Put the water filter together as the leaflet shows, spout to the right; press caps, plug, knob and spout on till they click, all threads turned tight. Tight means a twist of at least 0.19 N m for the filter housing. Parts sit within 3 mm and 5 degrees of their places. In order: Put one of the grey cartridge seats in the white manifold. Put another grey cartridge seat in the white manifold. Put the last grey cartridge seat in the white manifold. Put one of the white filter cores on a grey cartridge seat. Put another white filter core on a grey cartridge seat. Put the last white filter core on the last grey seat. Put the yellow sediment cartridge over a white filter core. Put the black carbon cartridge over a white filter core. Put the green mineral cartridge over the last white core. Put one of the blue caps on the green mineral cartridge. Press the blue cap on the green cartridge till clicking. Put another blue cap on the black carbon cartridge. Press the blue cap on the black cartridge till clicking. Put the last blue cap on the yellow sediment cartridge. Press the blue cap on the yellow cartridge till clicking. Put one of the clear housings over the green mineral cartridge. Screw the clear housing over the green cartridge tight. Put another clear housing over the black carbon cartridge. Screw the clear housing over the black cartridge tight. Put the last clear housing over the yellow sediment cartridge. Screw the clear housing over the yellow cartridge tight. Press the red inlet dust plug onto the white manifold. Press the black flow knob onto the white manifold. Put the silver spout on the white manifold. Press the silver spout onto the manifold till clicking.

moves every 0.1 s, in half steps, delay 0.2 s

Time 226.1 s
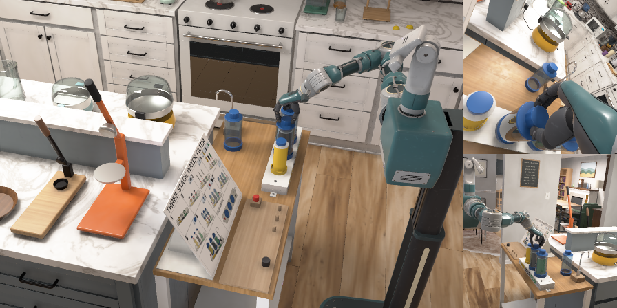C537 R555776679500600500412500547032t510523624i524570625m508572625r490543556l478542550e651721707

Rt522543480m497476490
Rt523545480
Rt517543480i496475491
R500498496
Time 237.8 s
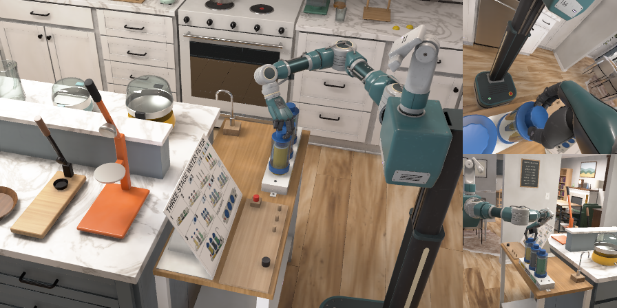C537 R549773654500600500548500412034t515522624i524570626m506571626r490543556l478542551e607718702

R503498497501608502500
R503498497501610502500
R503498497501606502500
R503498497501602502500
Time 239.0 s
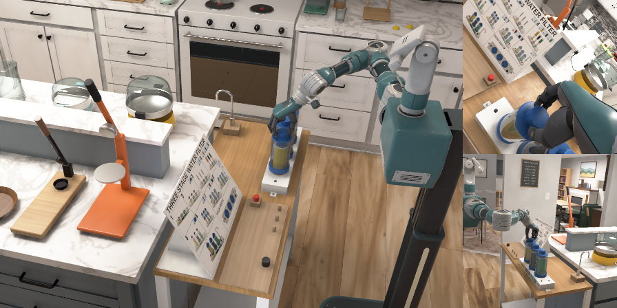C537 R549774653501600500400501495034t515522624i524570625m505571626r490543556l478542551e638721708

R500500496502610499500
R500500496501610497500e375472468
R500500496501610497500
R500500496503610497500e387480451
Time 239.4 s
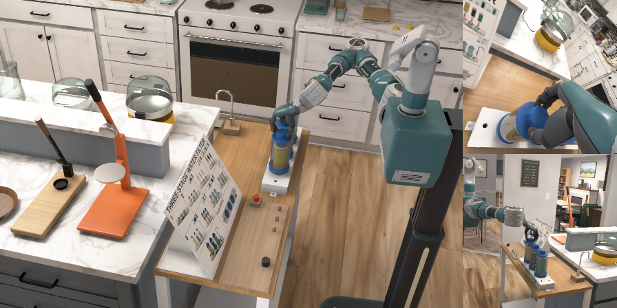C537 R549774654500600499423501563034t515522624i524570625m505571626r490543556l478542551e619718706

R502500495503610497500e403458448
R502498495503594497500e430440454
R502498495502556499500
hold
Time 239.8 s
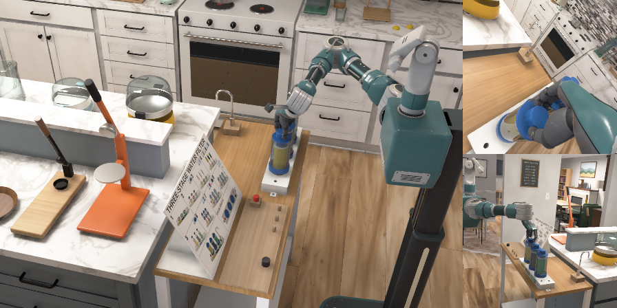C537 R549774654500600499486501599034t515522624i524570625m505571626r490543556l478542551e597713697

hold
hold
R501498497500500500500
hold
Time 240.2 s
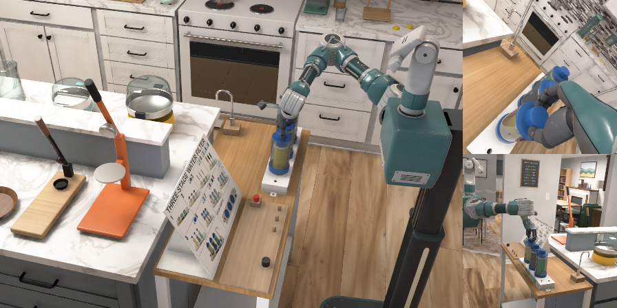C537 R549774654500600499502501600034t515522624i524570626m505571626r490543556l478542551e593708693

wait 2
R500500496t503515497i499491498m501491497
R499500494t501504499i500497499m500497499e498490496
Rt500499500i500501500m500501500e497482493
R499500494499492498500t500499500i500501500m499501500
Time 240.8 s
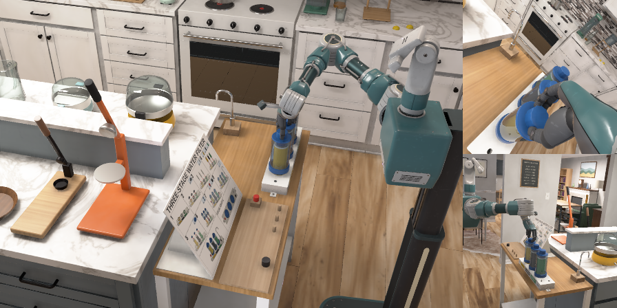C537 R549774654500600499503501600034t515522624i524570625m506571626r490543556l478542551e593708693

R500498496502456499500t500498500i500502500m500501500
R503500497502416499500t500497500i500502500m500501500e559496535
R505498498501394502500t500495500i499505500m501504500r500499502l500499501
R506496498500390500500t500497500m501504499l500499504
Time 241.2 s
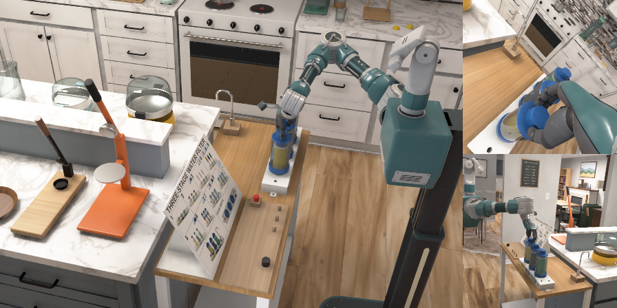C537 R548774653500600499492501600038t515520624i524573626m505575626r490543556l478542551e594706694

R506496498500390500500i500502500m501502499r500498506l500499503
R504496498501390502500r500499504l501499505
R504498498501392502500m500499500
R504498498501394502500r500500502l500500503
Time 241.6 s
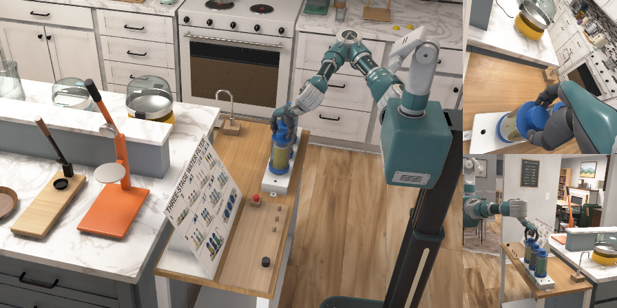C537 R549774653501600499427501568046t515516624i524577626m506578625r490541559l478540554e613709703

R502498499501400502500r500500502l500500502
R500498500499406503500r500500502
R500498500498410501500r500500502
R502498499498412501500r500500502l501500501
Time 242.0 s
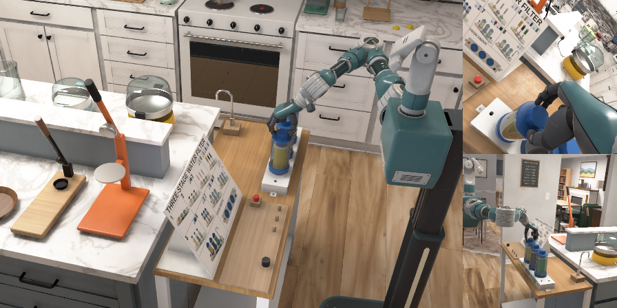C537 R549774653501600501400501502046t515516624i524577626m506577625r490541563l478540558e634718708

R502498499498412501500
R502498499500412500500r500499501l500499501
R501498497500410500500
R501500497499404498500e441478495
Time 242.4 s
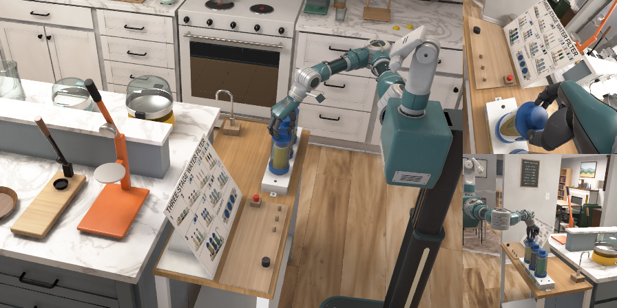C537 R549774653500600501417500444046t515516624i524577626m506577625r490541565l479540559e639720708

R501500497499396498500
R501498497500390500500
R503500497500388500500e406482480
R503500497500390500500
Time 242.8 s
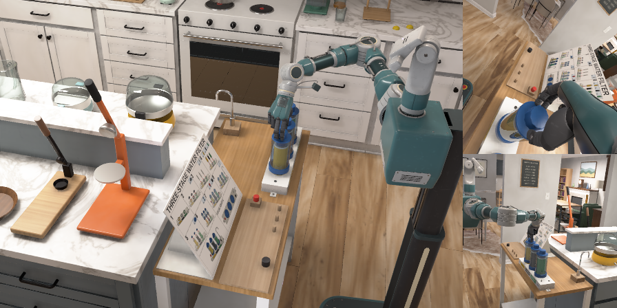C537 R549774654500600501469501405046t515516624i524577626m506577625r490540566l478539560e628716707

R502500499500390500500e402482466
R502500499499390498500
R502500499502388499500
R503500497502412499500e435492467
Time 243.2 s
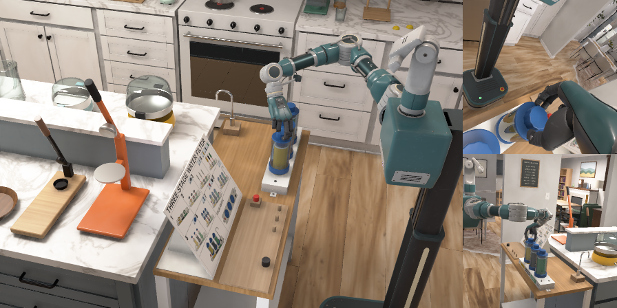C537 R549774654499600500543500410046t515516624i524577626m506577625r490540566l478539560e609713702

R501498497502452499500
R503498501
hold
hold
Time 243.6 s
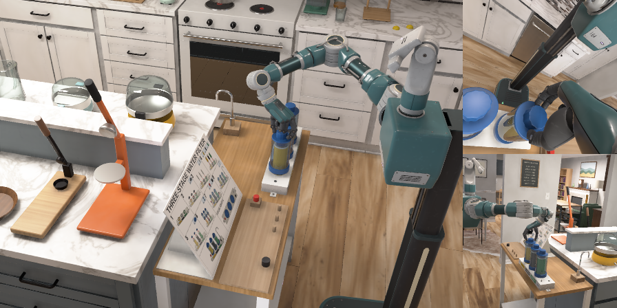C537 R549773654500600499586500449046t515516624i524577626m506577625r490540566l478539560e596711696

hold
hold
Rt500505500i500494500m500495500
R503500497500502500500
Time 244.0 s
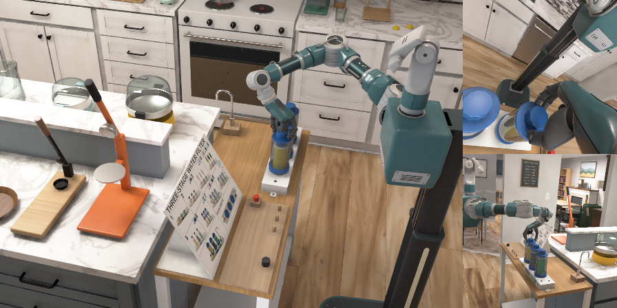C537 R549774654500600499586500449046t515516624i524577626m506577625r490540566l478539560e596711696

R503500497500504500500t500505500i500494500m500495500
R503498497500506500500t500499500i500494500m500495500
R503498497503508501500t500501500i499498500m501500500
R501498497501516502500t501509499i499496499m500497499r500501499l501500499
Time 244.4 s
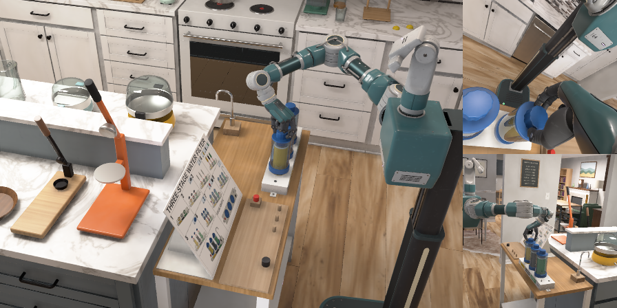C537 R549774654500600499585500448038t515520624i524572626m506573625r490540566l478539560e597711696

R501500497500552500500t502519496i499493498m500494498r500500497l501500497
R501500497500592500500t502521495i499490497m499491497e566506532
R504498498500616500500t502517496i498491498m500493498r500500497l501501497
R505498496501620502500t502517496i498490497m500492497r500500497l501501497
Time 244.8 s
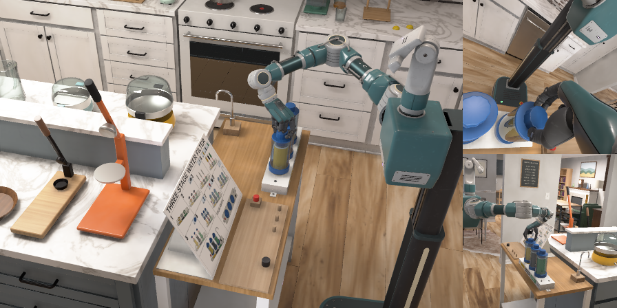C537 R549774654500600500576500435036t515521624i524571626m506572625r490540564l479539559e600712698

R505498496501620502500t503519495i498489497m500491497r500500497
R505498496501618502500t504521495r500500497l500500498e607516525
R503498497499614503500r500501497l500500498
R503498497499608503500l500500498
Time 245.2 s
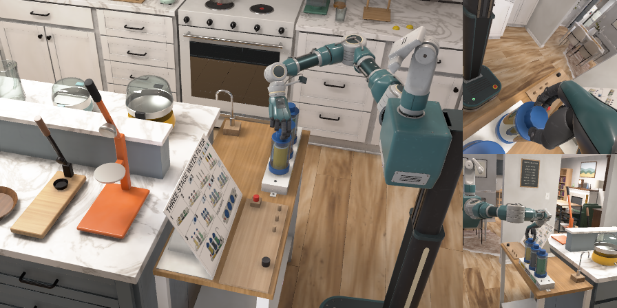C537 R549774654500600501506501400035t514521624i524570625m506571625r490540561l479540555e619715705

R503498497499598503500
R502498495500590500500t504520495m500490497r499501498l500501499
R502498495500586500500
R502498495503586501500
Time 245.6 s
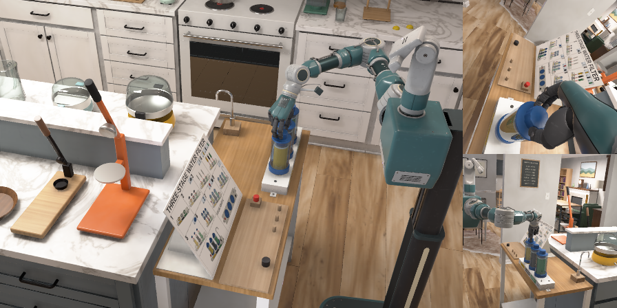C537 R549774654500600500436500423034t514522624i524571625m506572625r491541558l479540552e636719708

R502498495503586501500r500502499l500501499
R502498495503586501500
R502498495501590502500
R502498495501594502500
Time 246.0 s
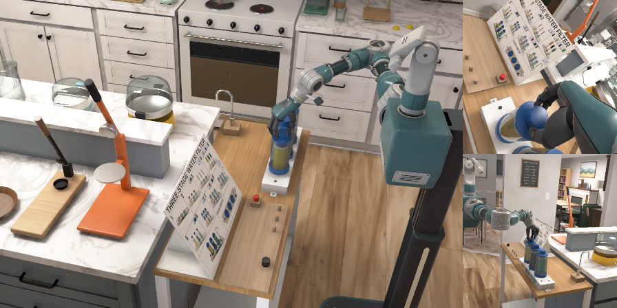C537 R549774653501600500404501472034t514522624i524571625m506572625r490542556l478541552e639720708

R500498496500602500500e405464487
R500500496502610499500
R500500496504616498500e363456462
R500500496502620499500
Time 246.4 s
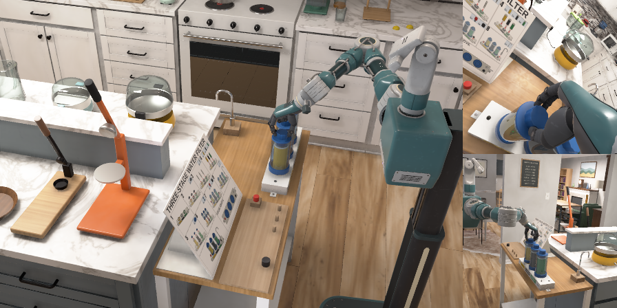C537 R549774654500600499407501536034t514522624i524571625m506572625r490543556l478542551e627716707

R498498496502620499500e380480445
R498498496501620497500e398470442
R500498496503590497500e432460453
R500498496504546498500t505520495
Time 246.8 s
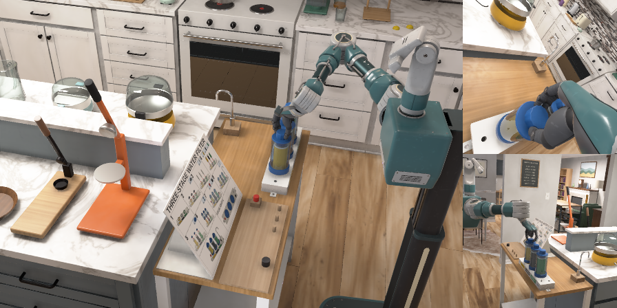C537 R549774654499600499462501592034t514522624i524571625m506572625r490543556l478542551e601709699

R500496496502514499500
hold
R500498496
Rt503514497i499492498m500493498
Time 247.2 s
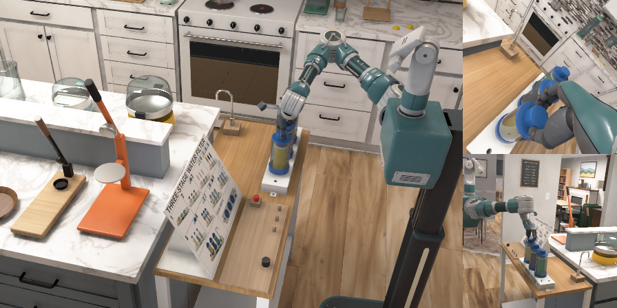C537 R549774654500600500502500600034t514522624i524571625m506572625r490543556l478542551e592704692

Rt501504500i500498500m500498500
Rt500499500i500501500m500501500
Rt500499500i500501500m500501500
R500498496500488500500t500498500i500501500m500501500
R501498497500452500500t500497500i500502500m500502500
R504498498500414500500t500496500i500503500m500503500e562504536
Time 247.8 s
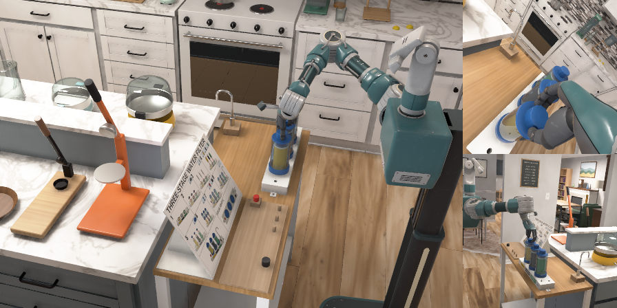C537 R549774654500600500502500600038t514520624i524573625m506574625r490543556l478542551e592704692

R506498498501394502500
R506498498501390502500m500501500r500499502l500499501
R504500498501390502500r500497503l501497503e622534549
R504500498500390500500t501500500i499501500r500499505l501498505
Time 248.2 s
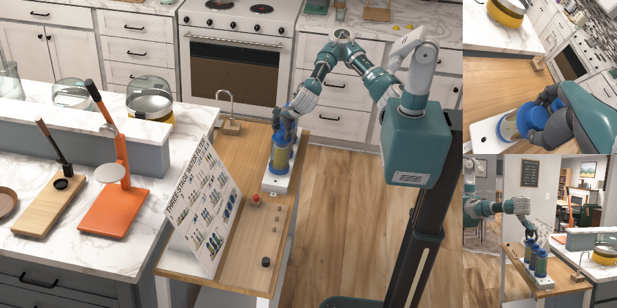C537 R549774653500600500447501585045t514517624i524576625m506577626r490543556l478542551e602705698

R503498497500394500500r500499503
R501498497501398502500r500500502l500500502
R502498499499404503500r500500504l500500502
R502498499498408501500
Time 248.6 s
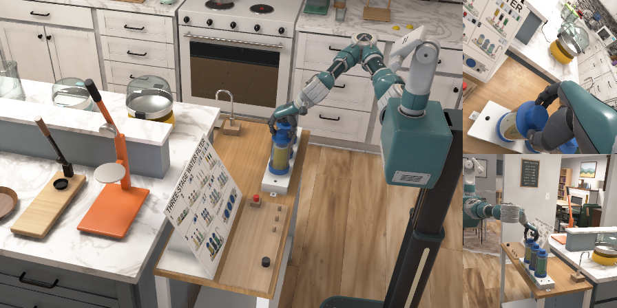C537 R549774653501600500404501527046t515517624i524577625m506577626r490541561l479539556e625713707

R502498499498412501500
R499498498498414501500r500500502l500500502
R500498500498414501500
R501498497498412501500r500499501
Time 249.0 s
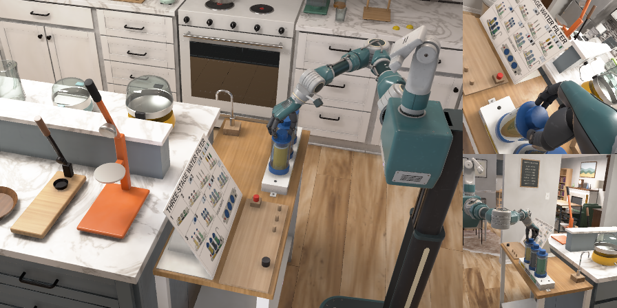C537 R549774653501600501407501464046t515517624i523577625m506577626r490541564l478539557e638719708

R502498499500410500500r500499501l501500501
R503500497500406500500
R501498497500398500500
R501500497500392500500
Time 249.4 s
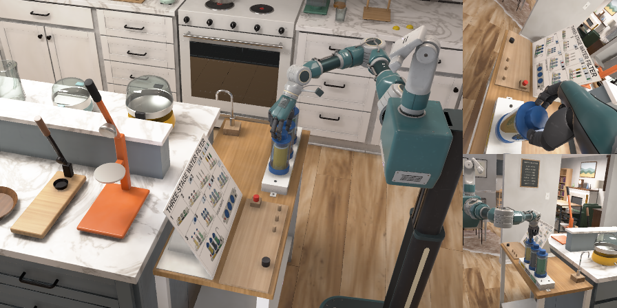C537 R549774654500600501444501417046t515517624i523577625m506577626r490540566l479539559e635718708

R501500497500390500500
R503500497499388498500
R503498497499388498500e403486468
R502500499500388500500
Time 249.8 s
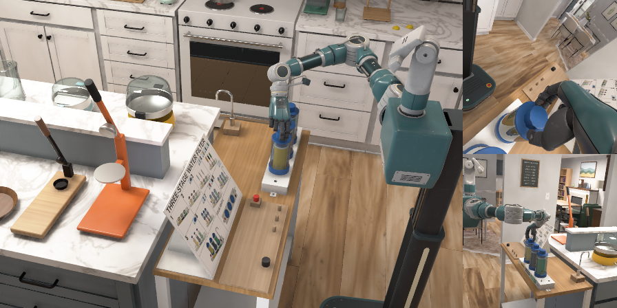C537 R549774654499600500514500401046t515517624i523577625m506577626r490540566l479539560e619715705

R502500499502390499500e414478459
R502500499502408499500
R502498499502448499500
hold
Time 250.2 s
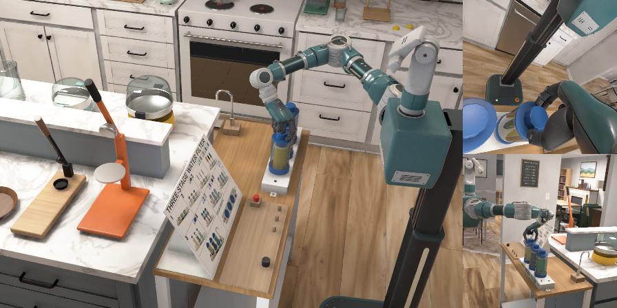C537 R549774653500600499582499443046t515517624i523577625m506577626r490540566l479539560e598711697

hold
hold
Rt500502500i500498500m500497500
R500498496503502501500t500505500i500495500m500495500
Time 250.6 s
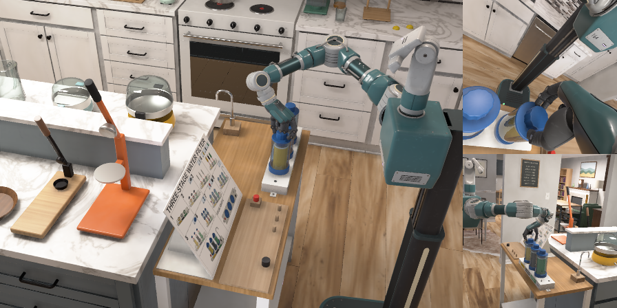C537 R549774654500600499586499449046t515517624i523577625m506577626r490540566l479539560e596711696

R501498497503504501500m500495500
R503498497500506500500t500504500i500495500m500495500
R504500498500508500500t500499500i500495500m500495500
R504500498500518500500t500504499i500498499m500498499
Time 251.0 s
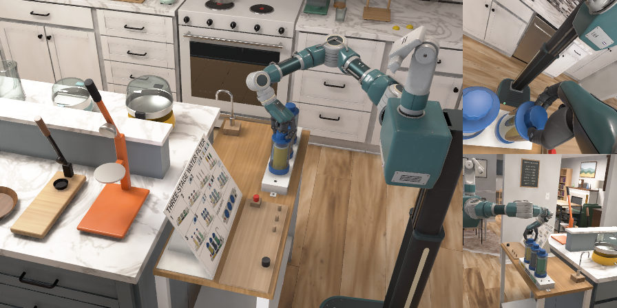C537 R549774654500600500585500448038t515520624i523573626m506573626r490540566l479539560e596711696

R503500497500552500500t501513498i500495499m500495498r500500498l500500498e534500518
R501500497500592500500t503522495i499493498m500492497r500500497l500500497
R504498498501614502500t503523495i499491498m500491497r500500497l501500497
R504498498501620502500i498489498m500489497r500500497l501501497e602514538
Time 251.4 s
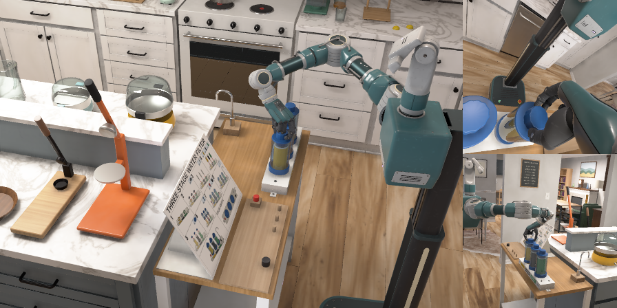C537 R549774654500600500570500429036t514521624i524571625m506571625r490540565l479539558e600711698

R503498497501620502500r500500497
R503498497501618502500t504521495r500500497l500500498
R503498497499612503500m500489496r500500497l500500498
R503498497499608503500
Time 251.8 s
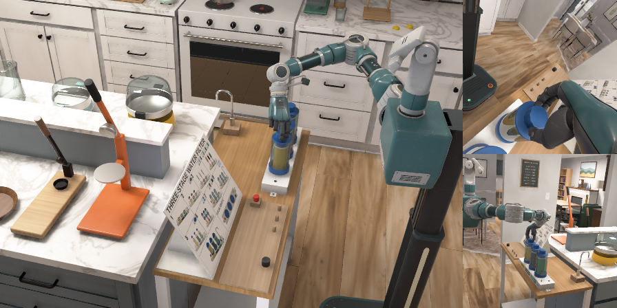C537 R549775654500600501495501400034t514522624i524571625m506571625r490540561l479540555e618714705

R503498497501600502500t504522494r500501497l500501498
R503498497501592502500
R502498495500586500500
R504498494500584500500r499501499l500501499
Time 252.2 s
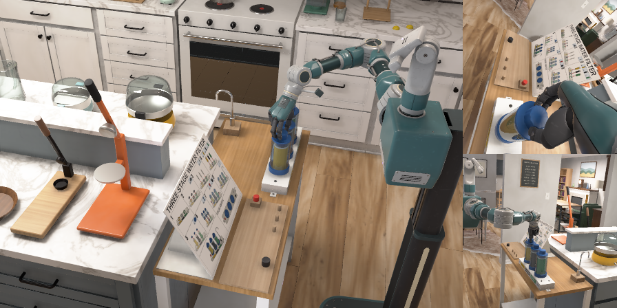C537 R549775654500600500430500428034t514522624i524571626m506571625r491540558l479540553e635719708

R502498495502584499500
R502498495503586501500
R502498495503592501500t505521495r500501499e455478496
R502498495503598501500
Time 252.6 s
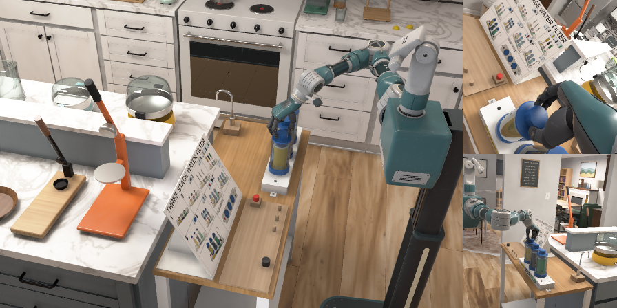C537 R549775654501600499402501479034t514522624i524571626m506572625r490541557l478541551e639720708

R500498496502606499500
R499500494502612499500
R499500494502618499500e363462462
R499498494502620499500
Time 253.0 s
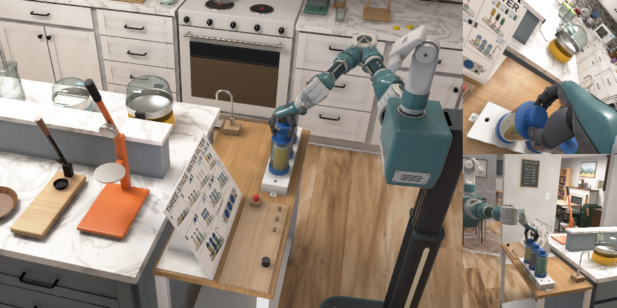C537 R549775654500600499411501546034t515522624i524571626m506572625r490542556l478541551e626715707

R500498496504620498500e384476448
R500500496503618497500e401468443
R500498496504586498500e434464455
R500498496502542499500
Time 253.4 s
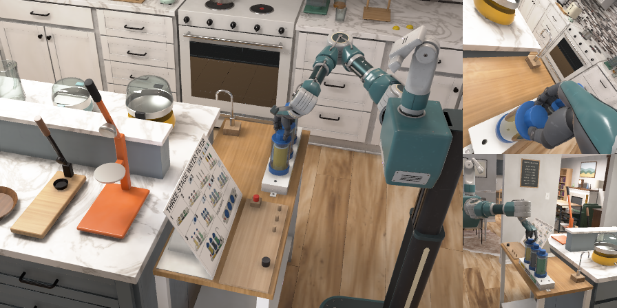C537 R549775654500600499473501596034t515522624i524571626m506571625r490542556l478541551e601709698

hold
hold
hold
R498498496502500499500t502514497i499492498m500492498
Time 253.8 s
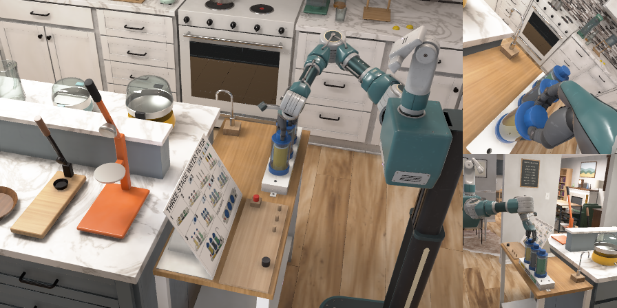C537 R549775654500600499502501600034t516522624i524571626m506572625r490542556l478541551e593705693

Rt501503500i500498500m500498500
Rt500499500i500501500m500501500
R500498496500492500500t500499500i500501500m500501500
R500498496500456500500t500498500i500502500m500502500
R501498497500418500500t501498500i500502500m500502500e559502535
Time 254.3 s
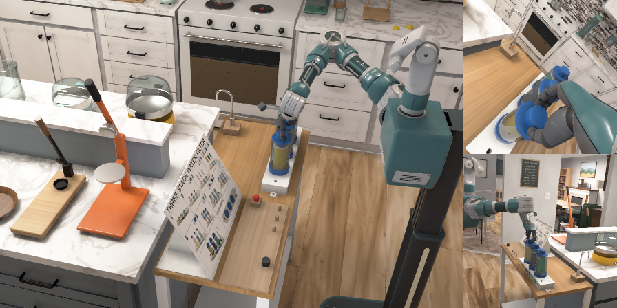C537 R549775654500600500502500600037t515521625i524572626m506573626r490542556l478541551e592705692

R504498498500396500500t500496500i500504500m500504500r500499502l500499502
R506498498500390500500r500497503l500499504
R506500498500390500500m500501500r500499506l500499503e621532552
R503500497501390502500l501499505
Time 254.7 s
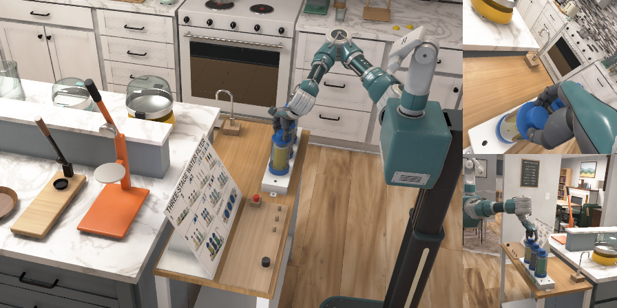C537 R548775653501600500457501590042t515518625i524575626m506576626r490542557l478541552e601705698

R503498497501392502500r500499503
R504498498501396502500i500499500r500500502l501499504
R502498499498404501500r500500502l500500502
R502498499498408501500r500500502
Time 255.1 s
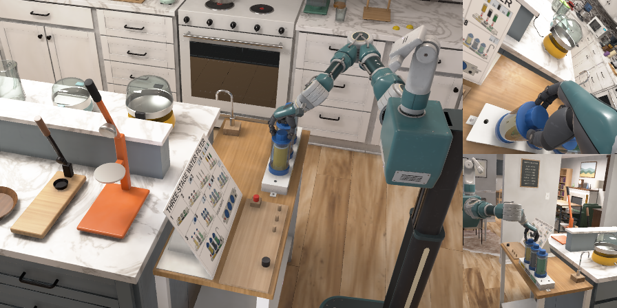C537 R549775653501600500407501536046t515516624i524578626m506577626r490540563l479539557e625713706

R499498498498412501500r500500502
R500498500498414501500
R502498499498416501500
R502498499498414501500
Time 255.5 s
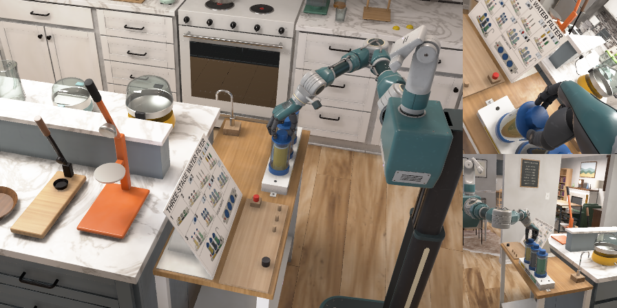C537 R549775653501600501404501472046t515516624i524577626m506577626r490540565l479539559e638719708

R501498497500410500500
R501500497500404500500
R501500497500398500500
R503500497498392501500
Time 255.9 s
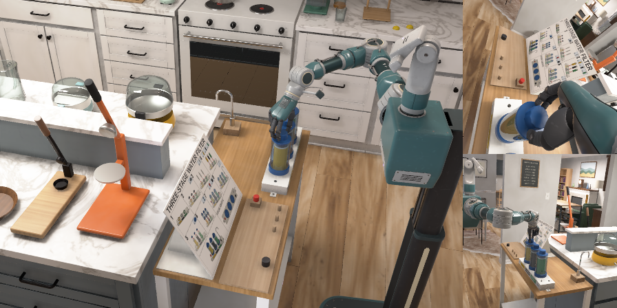C537 R549775654500600501442501418046t515516624i524577626m506577626r490540566l479539559e632717708

R503498497498390501500
R503498497499390498500
R501498497502388499500e401486467
R501500497502388499500
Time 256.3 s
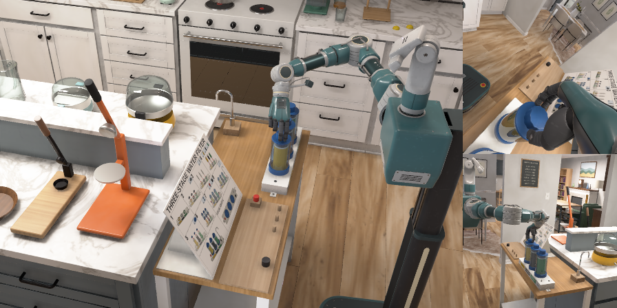C537 R549775654499600500503500400046t515516624i524577626m506577626r490540566l479539559e620715706

R502500499502388499500e413484460
R502500499502406499500e429480463
R502500499502444499500
hold
